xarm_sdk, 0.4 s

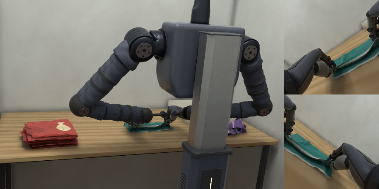R 432 -78 44, 53 13 -84, 83 12 54, 0, tips 16 40 125, 22 53 126, 3 51 125, -13 47 122, -27 49 109. L 414 107 46, 55 -4 -84, -84 -2 -55, 0, tips 15 -37 125, 22 -51 126, 4 -51 126, -12 -47 122, -28 -49 109. Base. Camera -1134 630 610, 91 -32 -24, -32 -95 7
right.set_servo_cartesian([431.5, -78.2, 44.0, 147.1, -2.7, 99.8])
right.set_gripper_position(0)
right.move_thumb(15.7, 40.3, 125.4)
right.move_index(22.2, 53.3, 126.4)
right.move_middle(3.3, 50.7, 125.1)
right.move_ring(-12.6, 46.5, 121.9)
right.move_little(-27.3, 49.1, 109.4)
left.set_servo_cartesian([414.4, 107.2, 45.6, -146.9, -2.5, -90.4])
left.set_gripper_position(0)
left.move_thumb(15.4, -36.7, 125.1)
left.move_index(22.3, -50.7, 125.8)
left.move_middle(4.4, -51.1, 126.1)
left.move_ring(-12.3, -46.6, 121.9)
left.move_little(-28.0, -49.4, 109.3)
base.move(0.0, 0.0, 0.0)

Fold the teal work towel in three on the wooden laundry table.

right.set_servo_cartesian([421.5, -77.7, 28.3, 147.1, -2.7, 99.8])
right.move_thumb(16.4, 57.2, 119.4)
right.move_index(20.2, 42.8, 122.7)
right.move_middle(3.9, 46.8, 123.1)
right.move_ring(-12.6, 46.4, 121.9)
right.move_little(-28.0, 49.4, 109.3)
left.set_servo_cartesian([403.4, 106.5, 28.1, -146.9, -2.6, -90.0])
left.move_thumb(16.0, -53.5, 119.5)
left.move_index(20.5, -41.8, 122.3)
left.move_middle(4.7, -45.2, 123.2)
left.move_ring(-12.3, -46.5, 121.9)
left.move_little(-27.9, -49.3, 109.3)
base.move(-0.1, 0.0, 0.0)
